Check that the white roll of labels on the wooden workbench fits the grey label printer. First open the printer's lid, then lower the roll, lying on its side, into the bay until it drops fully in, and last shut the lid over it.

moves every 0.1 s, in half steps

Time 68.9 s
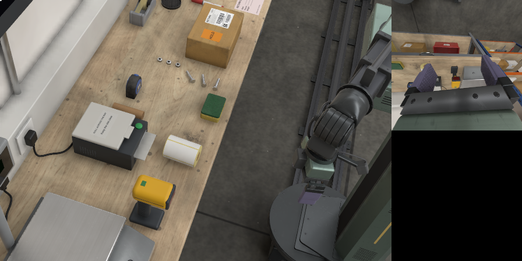C551 R587746411491599492498492400094e606697435

hold
R488500508497512502500
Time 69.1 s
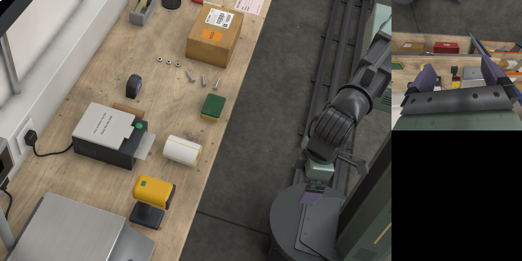C551 R587746411491599492497492400094e606697435

R471498521493530507500
R451496535488550510500
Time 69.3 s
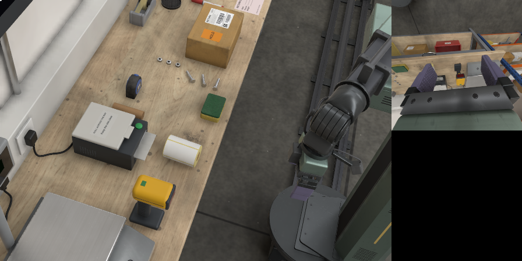C551 R583745414487599490482488402094e605697438

R438494543484566513500
R429492552482574512500
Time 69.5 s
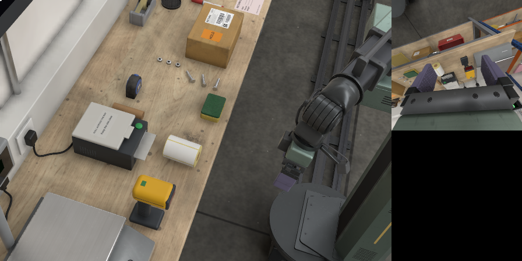C551 R575745419480597488458481411094e603697442

R425490554477578513500
R424488555476578514500
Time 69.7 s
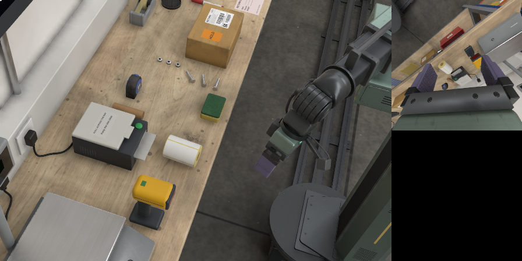C551 R567744425471595487435471430094e600697448

R425488557476576514500
R425486557474576512500
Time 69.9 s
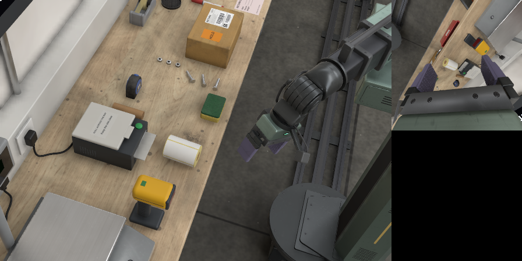C551 R559742431463592487420462454094e596697453

R425486557472576511500
R422486556470576513500
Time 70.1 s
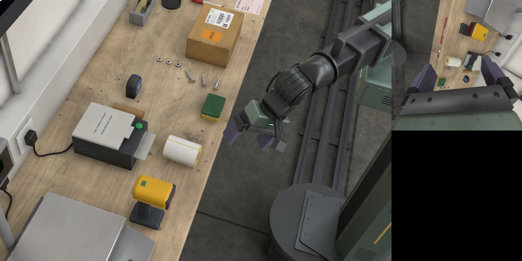C551 R550741438456589489412455484094e592697458

R421484559469574511500
R421486559467574512500
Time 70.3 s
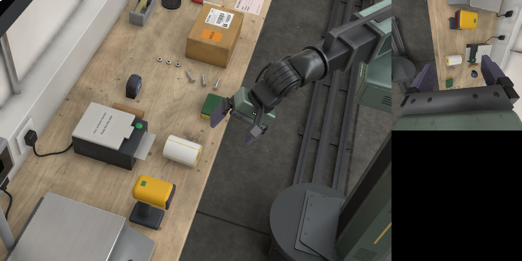C551 R542739444450586491414451514094e588697462

R421486562466574513500
R421486562466572513500
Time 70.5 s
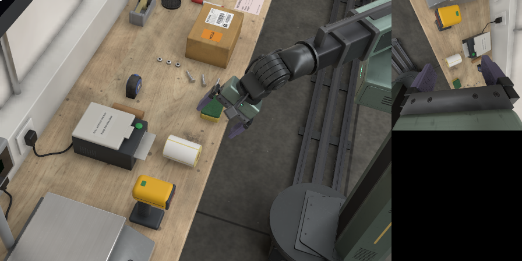C551 R533738451444583495424452544094e583698466

R421484562464572511500
R421484562463572513500
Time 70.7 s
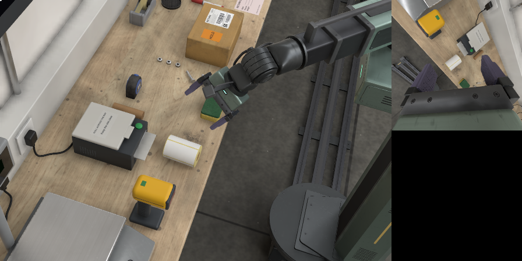C551 R525736458440580499441457569094e577697470

R421486562462572515500
R419486563462572515500
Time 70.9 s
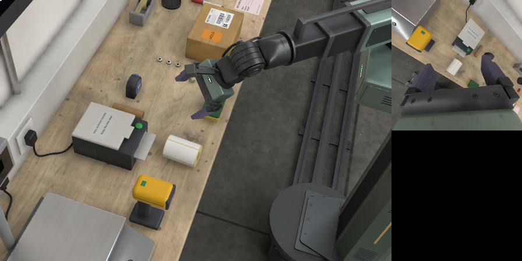C551 R516735465436577505465466587094e571697473

R419486563462570515500
R423488561463566517500
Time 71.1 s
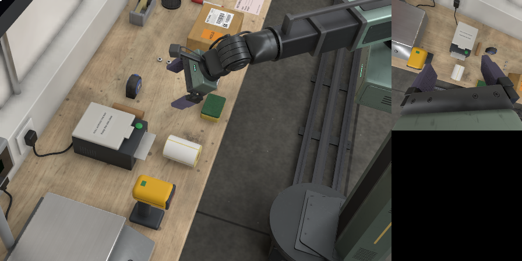C551 R507733472434574511491478597094e564697476

R429490556465562516500
R441492548471552514500
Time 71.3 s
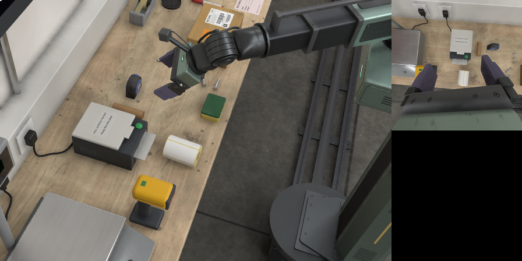C551 R500733477433572516514491599094e558698478

R455492537479540512500
R472494523487526506500
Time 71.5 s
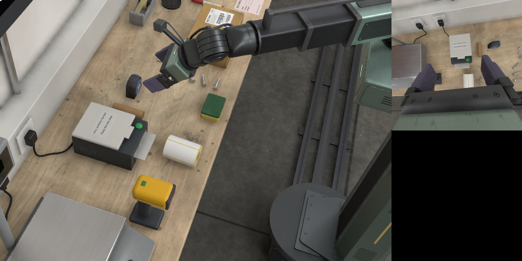C551 R496732480432571519525497597094e553698480

R489498509495510503500
hold
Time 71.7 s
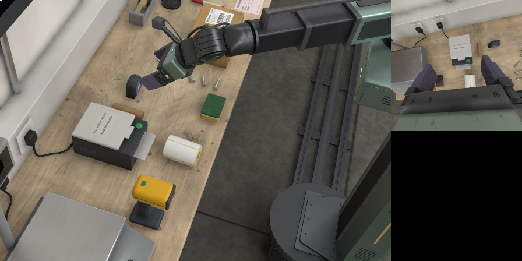C551 R495732482432571521529500596094e552697480

hold
hold
R499502498
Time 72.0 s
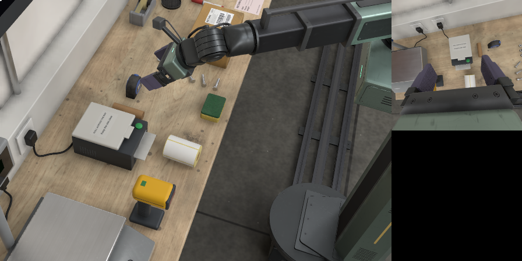C551 R495732482432570521529500596094e552698480

R499508498
R500516500e500516500
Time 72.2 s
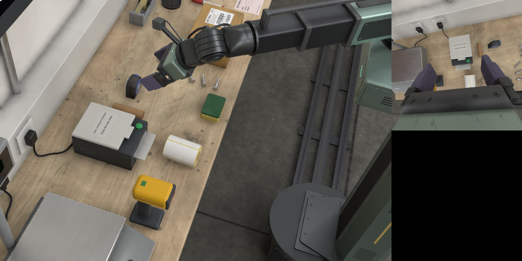C551 R495733482432570521529500596094e552698480

R500526500e500526500
R500536500e500534500
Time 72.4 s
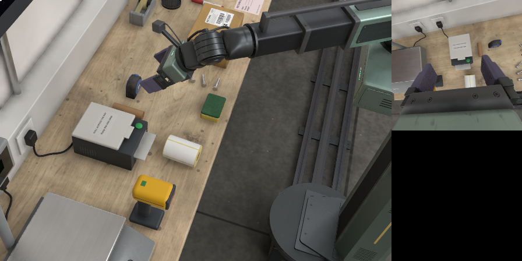C551 R495734482432570521529500596094e552701480

R500544500e500542500
R500550500e497544499
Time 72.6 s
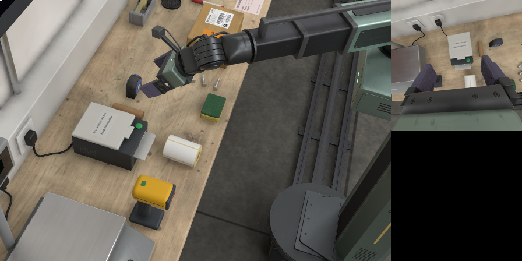C551 R495740482432570521529500596094e552706480

R500556500e496544501
R500558500e494544502
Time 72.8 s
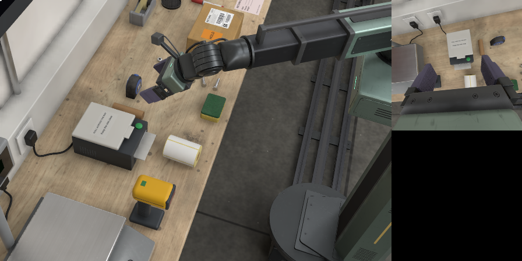C551 R495746482433571520529500596094e551711480

R500552500e497544499
R500552500e500544500
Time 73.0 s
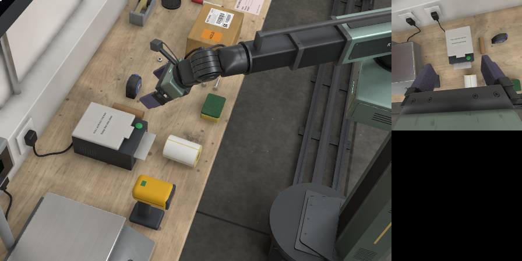C551 R495751482433572520529500596094e551716480

R500552500e500542500
R500552500e500544500
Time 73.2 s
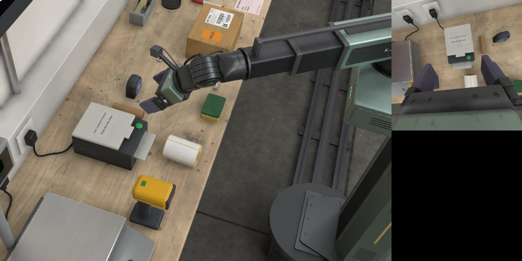C551 R495754482433572520529500596094e551721480

R500550500e500544500
R500550500e500542500
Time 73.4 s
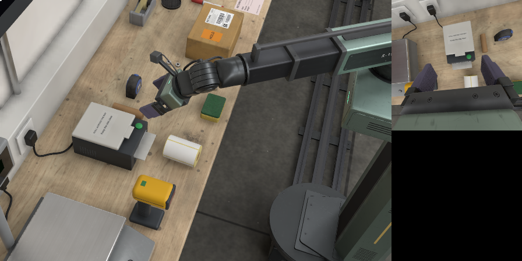C551 R495761482433572520529500596094e551726480

R500552500e500542500
R500552500e500544500
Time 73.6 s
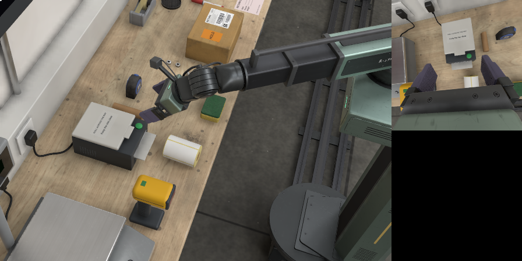C551 R495766482433572520529500596094e551731480

R500550500e500544500
R500554500e497544499
